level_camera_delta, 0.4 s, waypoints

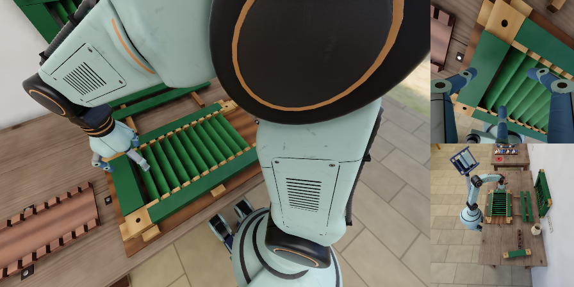R -253 423 227, -2 100 0, 86 1 51, 98, tips 0 -57 147, 49 28 146, -49 29 147. Base. Head -37 56. Camera 517, 0 83 56, 100 0 0

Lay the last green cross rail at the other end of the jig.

R501500501500500500500t500499500i500500500m499501500 B542443473 E501500
